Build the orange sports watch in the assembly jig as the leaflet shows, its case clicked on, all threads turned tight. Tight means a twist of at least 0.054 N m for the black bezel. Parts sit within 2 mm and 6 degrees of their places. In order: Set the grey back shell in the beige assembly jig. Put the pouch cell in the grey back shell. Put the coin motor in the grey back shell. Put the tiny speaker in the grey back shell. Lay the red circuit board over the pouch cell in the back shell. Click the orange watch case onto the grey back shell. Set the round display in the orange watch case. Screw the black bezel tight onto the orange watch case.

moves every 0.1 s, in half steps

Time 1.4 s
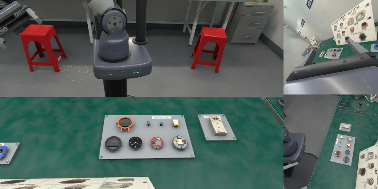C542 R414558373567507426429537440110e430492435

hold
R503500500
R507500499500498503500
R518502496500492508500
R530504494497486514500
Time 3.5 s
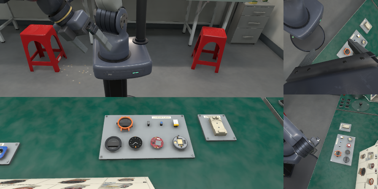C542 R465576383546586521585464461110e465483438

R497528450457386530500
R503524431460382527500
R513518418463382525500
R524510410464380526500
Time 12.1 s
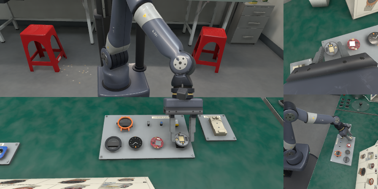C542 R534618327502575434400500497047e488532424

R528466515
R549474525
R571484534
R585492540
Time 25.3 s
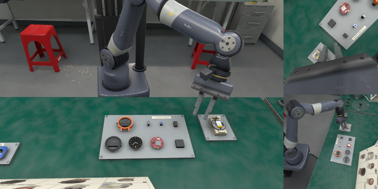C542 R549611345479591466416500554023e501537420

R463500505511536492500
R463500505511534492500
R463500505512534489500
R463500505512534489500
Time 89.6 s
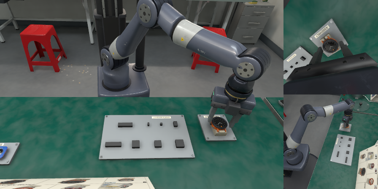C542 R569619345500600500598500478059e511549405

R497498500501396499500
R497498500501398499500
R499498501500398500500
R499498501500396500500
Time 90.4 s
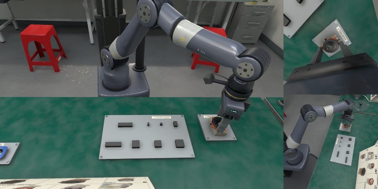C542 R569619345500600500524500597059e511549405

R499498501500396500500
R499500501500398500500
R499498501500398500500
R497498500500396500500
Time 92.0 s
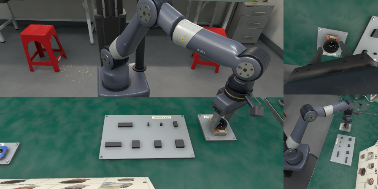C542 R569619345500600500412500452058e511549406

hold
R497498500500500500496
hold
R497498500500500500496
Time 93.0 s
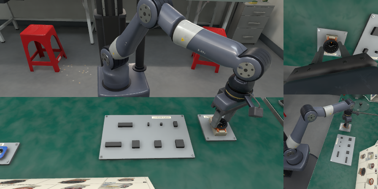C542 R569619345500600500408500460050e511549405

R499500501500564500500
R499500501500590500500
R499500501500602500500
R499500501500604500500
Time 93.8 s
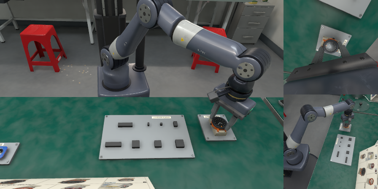C542 R569619345500600501448499585050e511549405

R500500500500604500500
R500500500500604500500
R500500500499604499500
R500500500497604500500
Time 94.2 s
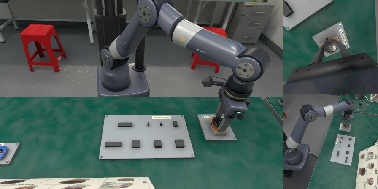C542 R569619345500600501523499597050e511549405

R500500500500602500500
R500500500500604500500
R499500499499602499500
R499500499497602500500
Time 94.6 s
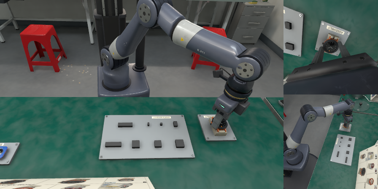C542 R569619345500600501584499554050e511549405

R499500499500604500500
R499500499500606500500
R499500499499602501500
R499500499499604501500
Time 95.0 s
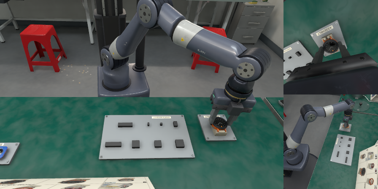C542 R569619345500600501598500479050e511549405

R499500499500604500500
R499500499499604499500
R497500497499604501500
R497500500499602501500
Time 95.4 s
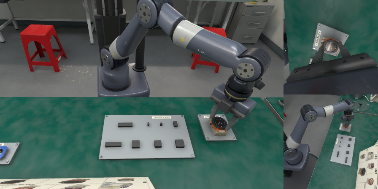C542 R569619345500600501556501417050e511549405

R499498499499604501500
R500498500499606499500
R500498500499608499500
R497498500499602499500
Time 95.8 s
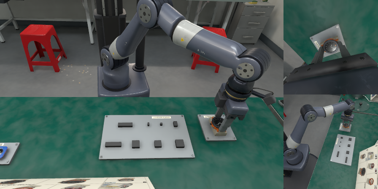C542 R569619345501600501482501402050e511549405

R497498500500584500500
R497498500500562500500
R497498500499534501500
hold
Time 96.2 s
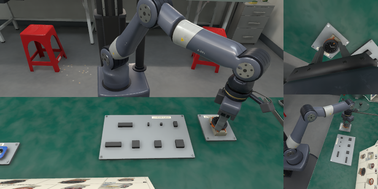C542 R569619345500600500447500415050e511549405

R497498500500502500500
hold
R497498500500500500518
hold
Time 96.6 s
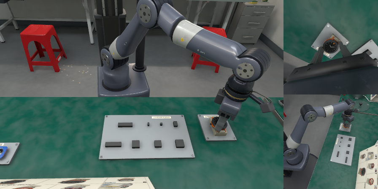C542 R569619345500600501447501415058e511549405

R499498501
hold
hold
R499492501
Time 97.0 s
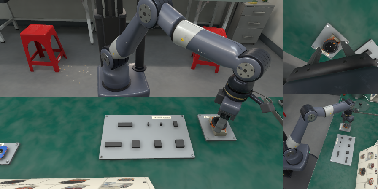C542 R569619345500600501447501415068e511549405

R497482503
R496472501497500494500
R496468501495500491500
R494468503490500484500
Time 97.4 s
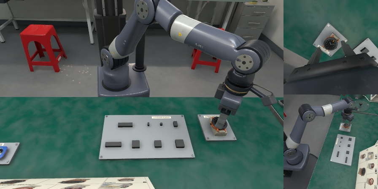C542 R569614345505600498447501415068e509547407

R496472504486500477500
R494474503482502473500
R493476504481500471500
R490476507481500471500
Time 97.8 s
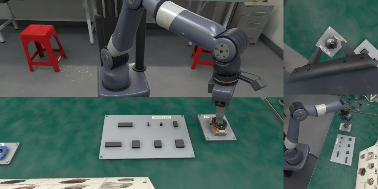C542 R568608345525596485447500415068e499539415

R489476508482500470500
R487478507484500471500
R487482507484500474500
R489486508486500480500
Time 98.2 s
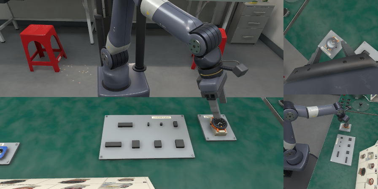C542 R566604347543586473447500415068e489532425

R489488508490500484500
R487490507495500489500
R487494507497500494500
R491496505
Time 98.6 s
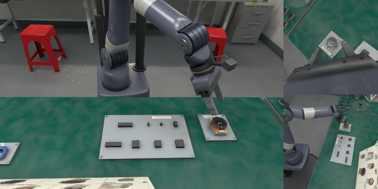C542 R563603348549582470447501415068e485530429

hold
hold
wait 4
R499500501499500499500
hold
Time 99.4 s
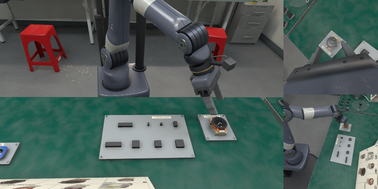C542 R563603348549582470447501415068e484530430

R499498499
hold
hold
R499498501
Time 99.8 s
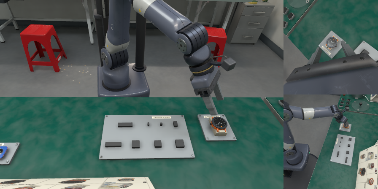C542 R563603348549582470447500415068e484530430

hold
hold
hold
hold
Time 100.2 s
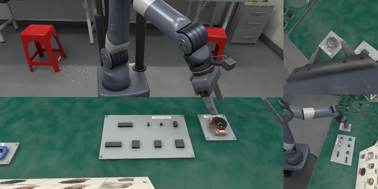C542 R563603348549582470447501415068e484530430

done
